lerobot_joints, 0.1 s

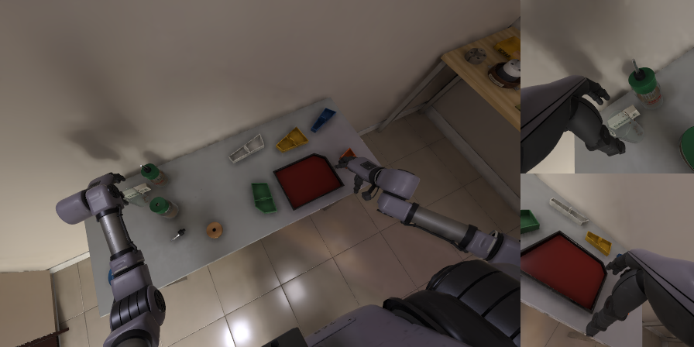R joints -45 56 117 12 -32 46, 316 -442 147, 0 0 -100, 100 0 0, 96, tips 15 -12 123, 26 105 124, 5 106 125, -16 106 122, -40 102 103. L joints 26 9 71 11 -61 -3, 627 345 151, 0 -1 -100, -100 0 0, 82, tips 15 2 124, 25 -95 125, 5 -95 125, -11 -40 66, -27 -37 59. Torso joints 668. Base. Camera 211 -24 895, 33 -15 -93, -43 -90 0
{"right_j1.pos": -45.0, "right_j2.pos": 56.4, "right_j3.pos": 117.4, "right_j4.pos": 12.4, "right_j5.pos": -32.4, "right_j6.pos": 45.6, "right_grip.pos": 100, "right_thumb_x.pos": 15.0, "right_thumb_y.pos": -12.0, "right_thumb_z.pos": 123.1, "right_index_x.pos": 25.9, "right_index_y.pos": 105.4, "right_index_z.pos": 124.4, "right_middle_x.pos": 5.0, "right_middle_y.pos": 106.3, "right_middle_z.pos": 125.3, "right_ring_x.pos": -16.1, "right_ring_y.pos": 106.2, "right_ring_z.pos": 121.7, "right_little_x.pos": -39.7, "right_little_y.pos": 102.0, "right_little_z.pos": 103.2, "left_j1.pos": 25.9, "left_j2.pos": 9.3, "left_j3.pos": 71.4, "left_j4.pos": 10.9, "left_j5.pos": -60.6, "left_j6.pos": -3.4, "left_grip.pos": 85, "left_thumb_x.pos": 14.8, "left_thumb_y.pos": 1.6, "left_thumb_z.pos": 124.2, "left_index_x.pos": 24.9, "left_index_y.pos": -95.0, "left_index_z.pos": 125.5, "left_middle_x.pos": 5.0, "left_middle_y.pos": -95.1, "left_middle_z.pos": 125.5, "left_ring_x.pos": -11.3, "left_ring_y.pos": -39.9, "left_ring_z.pos": 65.9, "left_little_x.pos": -27.0, "left_little_y.pos": -37.3, "left_little_z.pos": 59.4, "t1.pos": 667.8, "forward.pos": 0.0, "left.pos": 0.0, "turn_left.pos": 0.0}

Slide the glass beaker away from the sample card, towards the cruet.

{"right_j1.pos": -45.0, "right_j2.pos": 56.4, "right_j3.pos": 117.4, "right_j4.pos": 12.4, "right_j5.pos": -32.4, "right_j6.pos": 45.6, "right_grip.pos": 100, "right_thumb_x.pos": 15.0, "right_thumb_y.pos": -12.0, "right_thumb_z.pos": 123.1, "right_index_x.pos": 25.9, "right_index_y.pos": 105.4, "right_index_z.pos": 124.4, "right_middle_x.pos": 5.0, "right_middle_y.pos": 106.3, "right_middle_z.pos": 125.3, "right_ring_x.pos": -16.1, "right_ring_y.pos": 106.2, "right_ring_z.pos": 121.8, "right_little_x.pos": -39.7, "right_little_y.pos": 102.0, "right_little_z.pos": 103.2, "left_j1.pos": 25.9, "left_j2.pos": 9.3, "left_j3.pos": 70.8, "left_j4.pos": 10.8, "left_j5.pos": -59.7, "left_j6.pos": -3.5, "left_grip.pos": 85, "left_thumb_x.pos": 15.0, "left_thumb_y.pos": 1.6, "left_thumb_z.pos": 124.2, "left_index_x.pos": 24.6, "left_index_y.pos": -94.5, "left_index_z.pos": 125.4, "left_middle_x.pos": 5.0, "left_middle_y.pos": -94.5, "left_middle_z.pos": 125.5, "left_ring_x.pos": -11.4, "left_ring_y.pos": -39.8, "left_ring_z.pos": 66.0, "left_little_x.pos": -27.2, "left_little_y.pos": -38.1, "left_little_z.pos": 58.9, "t1.pos": 667.8, "forward.pos": 0.0, "left.pos": 0.2, "turn_left.pos": 0.0}
